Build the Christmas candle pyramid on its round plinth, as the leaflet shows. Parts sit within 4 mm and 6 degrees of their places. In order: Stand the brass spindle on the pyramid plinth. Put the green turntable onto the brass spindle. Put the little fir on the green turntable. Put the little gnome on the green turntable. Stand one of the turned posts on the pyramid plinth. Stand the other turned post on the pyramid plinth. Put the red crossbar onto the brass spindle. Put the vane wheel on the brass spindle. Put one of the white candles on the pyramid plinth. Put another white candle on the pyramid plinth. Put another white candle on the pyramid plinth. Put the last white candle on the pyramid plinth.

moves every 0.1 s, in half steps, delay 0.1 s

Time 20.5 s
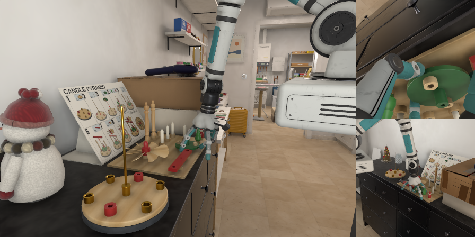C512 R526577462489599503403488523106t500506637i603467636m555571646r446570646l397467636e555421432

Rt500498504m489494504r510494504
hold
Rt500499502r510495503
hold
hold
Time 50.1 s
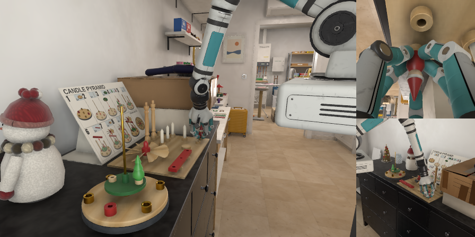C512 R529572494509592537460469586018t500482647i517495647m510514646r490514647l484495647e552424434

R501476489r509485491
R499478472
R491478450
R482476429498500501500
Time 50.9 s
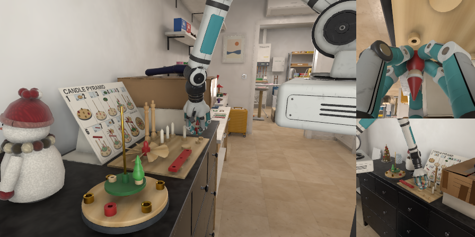C512 R520561472509593537462469587018t500482647i517495647m510514646r491514647l484495647e550413417

R437484414496516501500
R434486417496520501500
R428486419496522501500
R427488420496522501500
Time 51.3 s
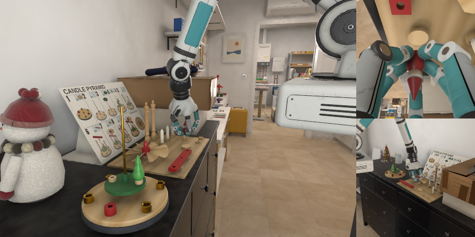C512 R505557454513593534473471592018t500482647i517495647m510514646r491514647l484495647e544413406

R427490420496524501500
R427494423496526501500
R425494425497526500500
R427496423497528500500
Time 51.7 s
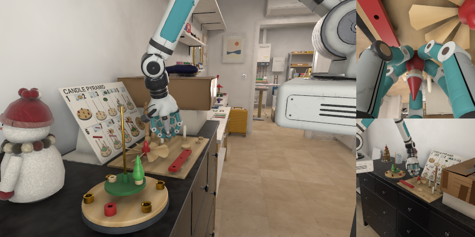C512 R489554437518594529490473596018t500482647i517495647m510514646r491514647l484495647e536417398

R428496422497528500500r508485492l515505491
R428498422497528500500
R431498419498528501500
R434500417500528500500
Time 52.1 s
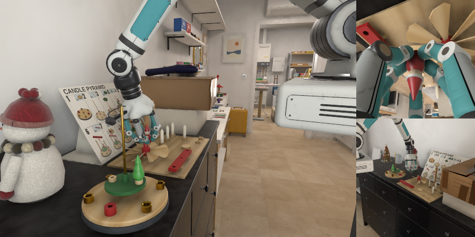C512 R473553419524594523511474596018t500482647i517495647m510514646r491514647l484494646e527424391

R439502413500528500500
R445504408500528500500
R458504402501526502500
R473506400501526502500i482503491
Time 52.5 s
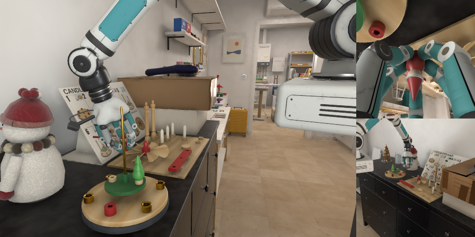C512 R460554399529594518530473591018t500482647i517495647m510514646r491514648l484494646e520432382

R494506403500524500500
R508508411500520500500
R520508431500516503500
R524506454498512501500
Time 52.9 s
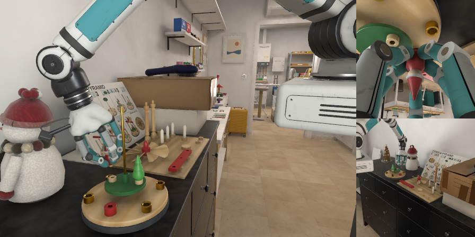C512 R458555379532594515545472585018t500482647i517494647m510513646r491514648l484494646e519434374

R516502479
R508502494
hold
hold
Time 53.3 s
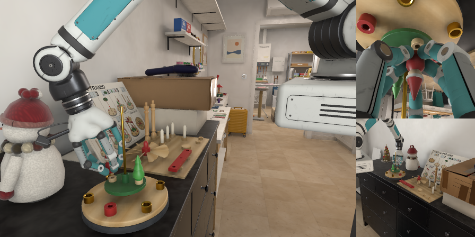C512 R460556374532594513548472583018t500482647i517494647m510514646r491514648l484494646e520434373

hold
hold
R504498502t500512493m493488492r507485491l515504491
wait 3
R504502505498500504500
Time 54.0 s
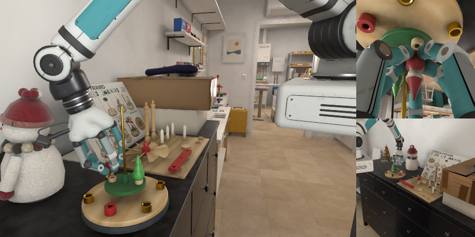C512 R461555375532594513548472583018t500482647i517494647m510513646r490513647l484494646e520433373

R504502505494500508500
R505502506492500509500
R505502503492500509500
R505504503492500509500
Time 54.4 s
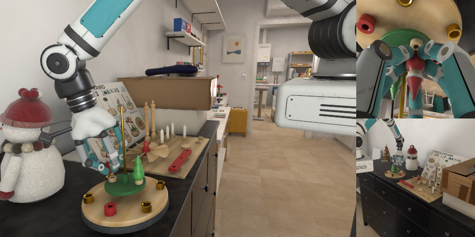C512 R461556375527596509549478584018t500482647i517494647m510513646r490513647l484494646e522430375

R504504505494500508500
R504506505497500505500
R503506500
R503508500i482503490m494489493l515505491
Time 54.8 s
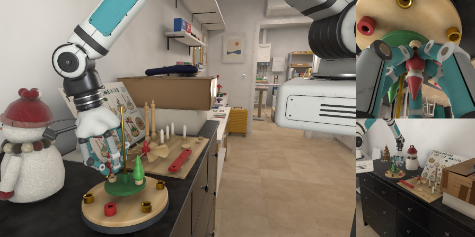C512 R461557376522597506550484585018t500482647i517494647m510513646r490513647l484494646e523429376

R503510500
R503514500
R503514500
R503510500
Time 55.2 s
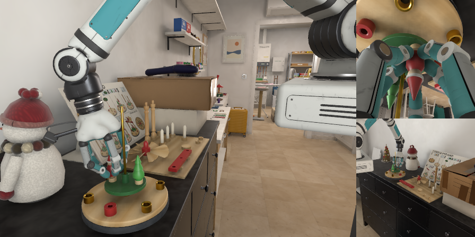C512 R461559376522597506550484585018t500482647i517494647m510513646r490513647l484494646e522430376

hold
hold
R504500502
hold
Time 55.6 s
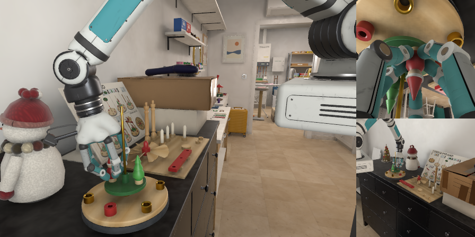C512 R461560376522597506550484585018t500482647i517494647m510513646r490513647l484494646e522430376

R503500503
R503502503
Rt501513493m494489494r506486492
hold
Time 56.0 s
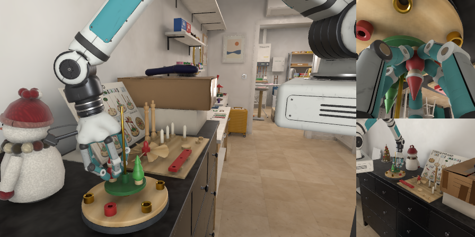C512 R461560376522597506550484585018t500482647i517494647m510513646r490513647l484494646e522430376

hold
Rt500507497i490502495m497494497r503493496l508503496
Rt500499500i499500500m500500499r500499500l501500500
Ri501500500m500501500r500501500l499500500
hold
Rt500500499i501500499m501500499r500500499l499500499
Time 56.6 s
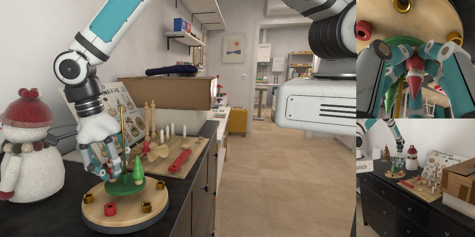C512 R461560376522597506550484585022t500480647i519494648m511515646r489515648l482493647e522430376

Rt500499499m501501499r499500499
Rt500495499i505498499m503504499r497504499l495498499
Rt500491500i509497499m505508500r493509499l491497500
Rt500493500i507497500m504506501r494508499l493498500
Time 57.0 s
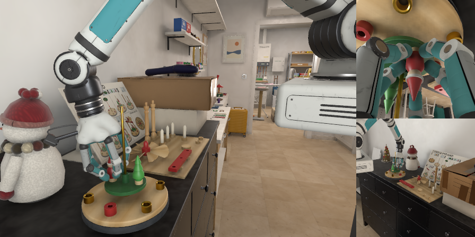C512 R461560376522597506550484585029t500476646i522493646m513518645r487518647l479492646e522430376

Rt500497500i504499500r497504500l496499501
hold
hold
R504488502
R504466502
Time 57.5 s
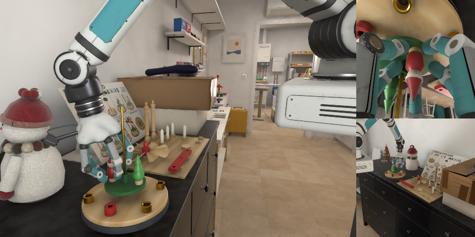C512 R461560376522597506550484585038t500473646i526492646m516521646r484522647l474491647e522430376

R503448500
R503440500
R503448503
R498464510
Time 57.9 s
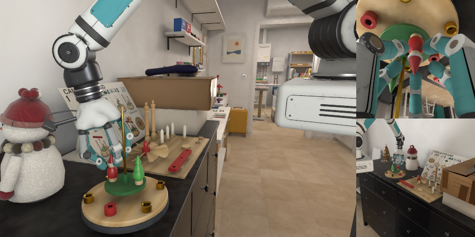C512 R461549376522597506550484585038t500473646i526492646m516521646r484522647l474491647e527424377

R490476525
R481476545
R475470569
R473462589502500499500
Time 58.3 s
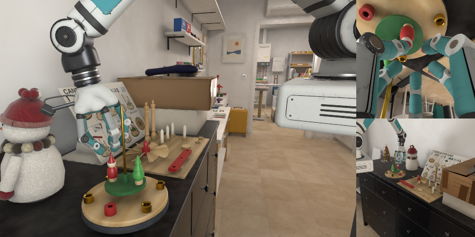C512 R457542383522597506550484585038t500473646i526492646m516521646r484522647l474491647e527423381

R477458599
R485456602
R492456604502500499500
R500458605
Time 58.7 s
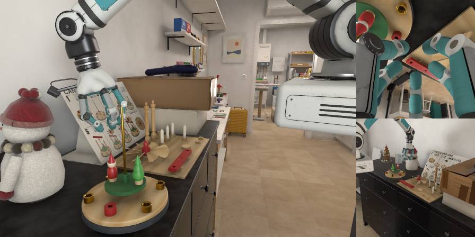C512 R453533404523597506550483585038t500473646i526492646m516521646r484522647l474491647e527424390

R509464606501496502500
R516466608500488506500
R521470608497482508500
R527476609493480511500
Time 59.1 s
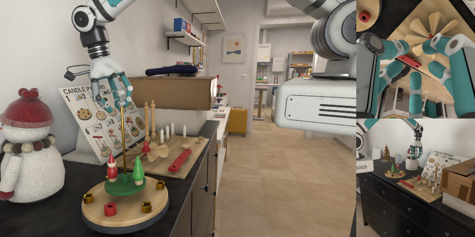C512 R454525427520598507546485588038t500473646i526492646m516521646r484522647l474491647e531422399

R531484610492478512500
R535490609492474512500
R535496609493474514500
R537502608495476515500
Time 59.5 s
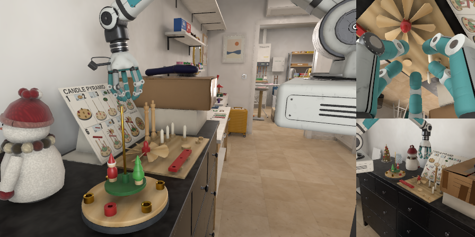C512 R460522451511599503530494595038t500473646i526492646m516521646r484522647l474491647e538419409

R537510608496476514500
R534516602496480511500
R528520589498486507500
R520520570498492504500
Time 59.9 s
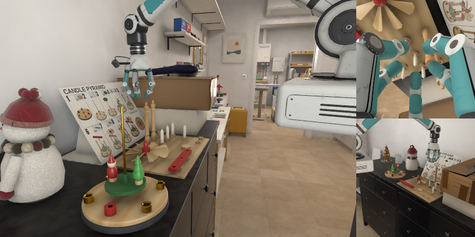C512 R467524473501600500515499599038t500473646i526492646m516521646r484522647l474491647e542422420

R514516544
R507506518
R504500502
hold
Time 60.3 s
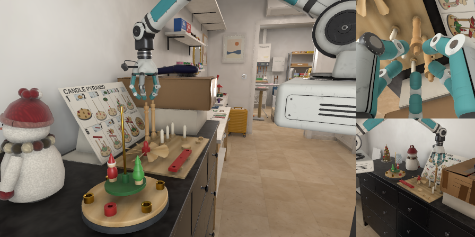C512 R469526481500600500513500599038t500473646i526492646m516521646r484522647l474491647e542424423

hold
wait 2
R502502499
hold
R502502499
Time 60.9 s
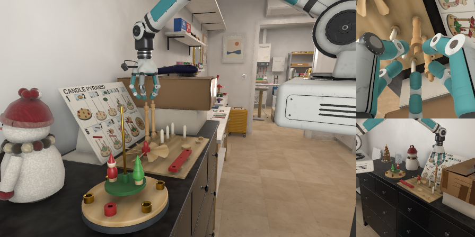C512 R469527481500600500513500599038t500473646i526492646m516521646r484522647l474491647e542424423

hold
hold
R503514500501500502500i499500500m499500500r501499500l502501499
R501528502t500504499i494502498m497496498r504495498l506503498
R501542502t500501500i499500500m500500501r500499500l501501500
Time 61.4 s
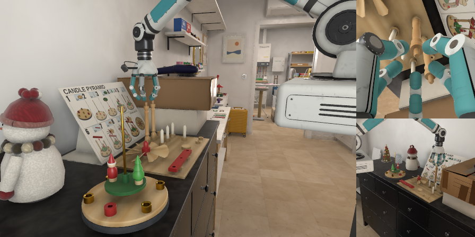C512 R468529481500600500513500599036t500473646i525492646m515521646r485521646l476492646e541425423

R501546502t500502500i497501499m498498499r502497499l503501499
R503540500t500499501i502499501m501502501r499502501l497499501
R503528500
R504516499m501501501r499502501
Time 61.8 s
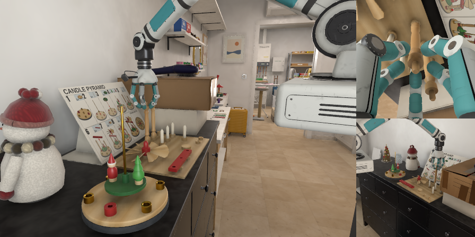C512 R468537481500600500513500599034t500474646i524492646m515521646r486520646l476492646e539428425

hold
hold
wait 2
Rt500504500i497501500m498497500r502497500l503501500
Rt500505500i496502500m497495500r503496500l505501500
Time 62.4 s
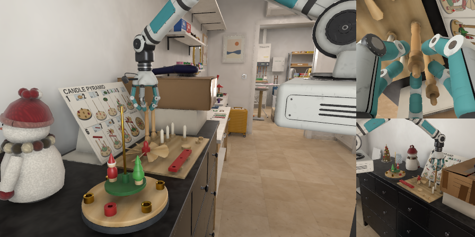C512 R468538481500600501513499599035t500475647i525492647m515521647r485521647l475492647e539428425

Rt500505500i495502500r503495500
Rt500505500i495502500m497495500r503495500l505502500
Rt500505500i495501500m496495500r503495500l505502500
Rt500505500i495501500m496495500r503495500l505502500
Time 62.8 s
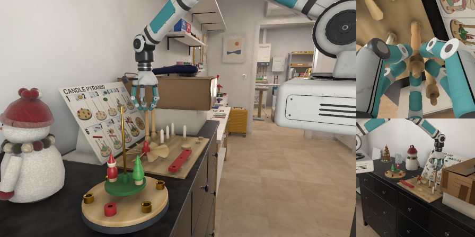C512 R468538481500600501513499599022t500481647i519494647m511515647r489515647l481494647e539428425

Rt500505500i495501500m496495500r504495500l505502500
Rt500500499i495502500m499499499r501499499l505502500
Rt500505497i495502497m495494496r504494496l506502497
Rt500511493i486505491m490486490r510487490l514505491
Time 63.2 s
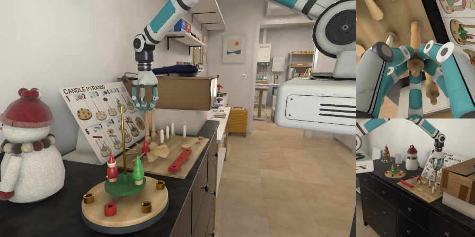C512 R468538481500600501513499599019t500483647i517495648m510514648r490514648l484495648e539428425

Rt500517490i478507484m485480484r515480484l522507484
Rt500517490i477507484m485479483r515479483l523507484
R503494500i478507485r514480484
R503484500l522508485
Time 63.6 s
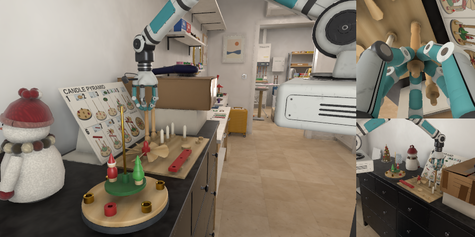C512 R468538481500600501513500599015t500484646i515495646m509513647r491513646l485495646e539428425

R503474497
R503472495
R502470480498500501500
R498470460497500503500
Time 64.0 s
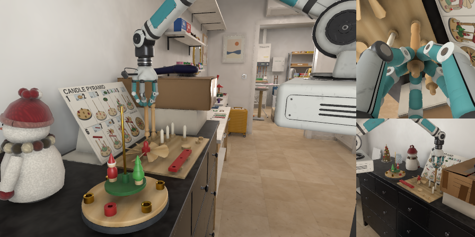C512 R468532480499600500513500599015t500484646i515495646m509513647r491513646l485495646e541425423

R492468436497500503500
R488466415495500504500
R481466403495500504500
R477468399493500504500
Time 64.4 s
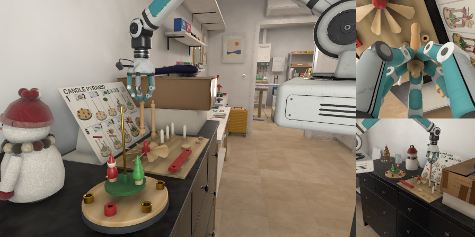C512 R465524463497600498513503599015t500484646i515495646m509513647r491513646l485495646e543417414

R474472399493500504500
R474476399493500504500
R473480397495500504500
R471484396495500504500
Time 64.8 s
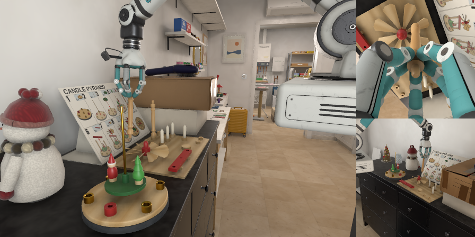C512 R458519440494600494513507599015t500484646i515495646m509513647r491513646l485495646e544412404

R474486396
R477488396496500501500
R480490393
R483492394
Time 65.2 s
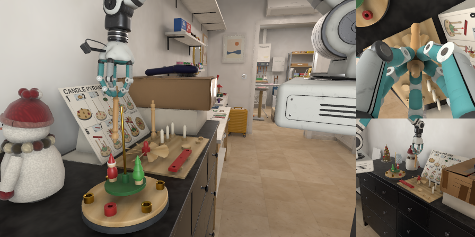C512 R452516417493599492513509599015t500484646i515495646m509513647r491513646l485495646e544409396

R487494393500500500500
R493496390502500499500t500516491m486479484r513480485l522509484
R500500389502500499500
R507502391503500497500
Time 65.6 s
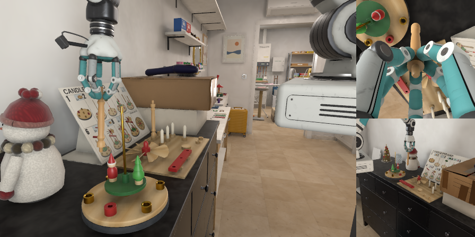C512 R450515393494600493513508599015t500484646i515495646m509513647r491513646l485495646e544408386

R517504394505500496500
R527506393505500496500
R538510397505500496500
R549518403505500496500
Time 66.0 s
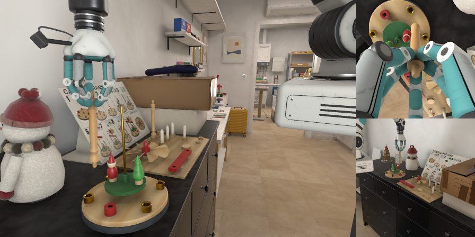C512 R455517370497600497513503599015t500484646i515495646m509513647r491513646l485495646e546406377

R552526419505500496500
R547534439
R536540462500500497500
R523540481500500497500
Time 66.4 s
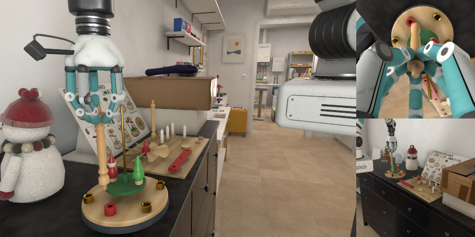C512 R464524356499600500513500599015t500484646i515495646m509513647r491513646l485495646e548405371

R512532492
hold
hold
hold
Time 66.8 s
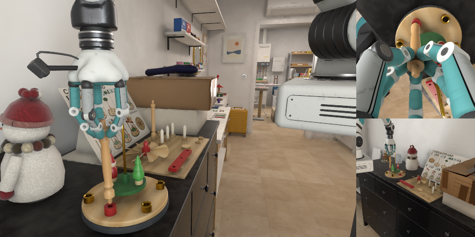C512 R465528355500600500513500599015t500484646i515495646m509513647r491513646l485495646e547406370

R504500502
hold
R504500502
R505500503
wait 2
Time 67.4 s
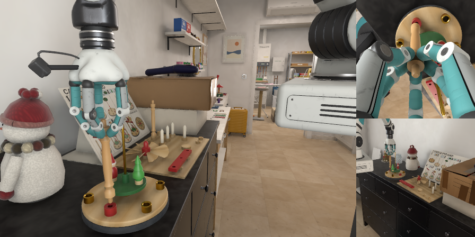C512 R465528355500600500513500599015t500484646i515495646m509513647r491513646l485495646e547406371

R503500500
hold
R503504503
R501508504500500503500
R501510504
R503508503
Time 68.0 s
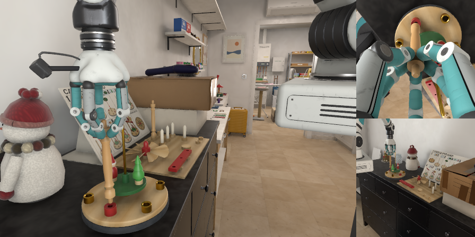C512 R465528356499600500513500599015t500484646i515495646m509513647r491513646l485495646e546406371

R504510502
R503510500
R503512500
R503514500r512479485l522510484
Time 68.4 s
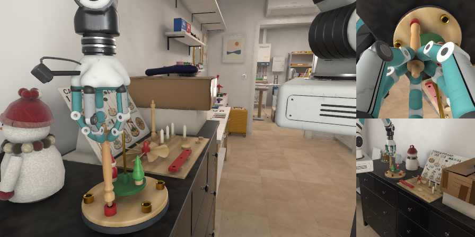C512 R465530356499600500513500599015t500484646i515495646m509513647r491513646l485495646e545407371

R503516500
R503516500
hold
hold
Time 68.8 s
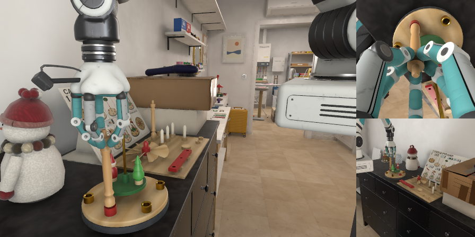C512 R465534356499600500513500599015t500484646i515495646m509513647r491513646l485495646e544408370

hold
Rt500508496i488504493m492489493r506489494l512505493
R504502502t500500499i499500500m500499500r500499500l501500500
Rt500499500i501500500m500501500r500501500l499500500
hold
